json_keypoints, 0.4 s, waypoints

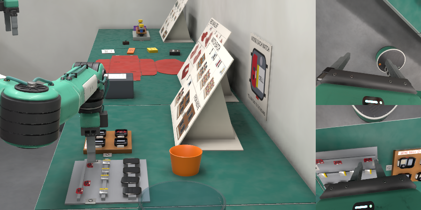R 426 -325 37, 0 1 -100, 34 94 1, 36. L 428 544 242, 0 0 -100, 0 -100 0, 110. Base. Camera 20 -1450 537, 45 84 -30, 88 -47 0
{"right": {"points": [425.7, -325.4, 156.5, 416.8, -351.3, 36.3, 435.8, -298.4, 36.7]}, "left": {"points": [428.7, 544.0, 361.8, 428.5, 478.9, 241.9, 428.5, 608.9, 241.7]}, "base": [0.0, 0.0, 0.000]}

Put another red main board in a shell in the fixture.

{"right": {"points": [425.9, -325.9, 135.6, 416.5, -352.0, 15.5, 435.5, -299.1, 15.7]}, "left": {"points": [429.0, 544.1, 361.6, 428.9, 479.1, 241.7, 428.9, 609.1, 241.6]}, "base": [0.0, 0.0, -0.001]}
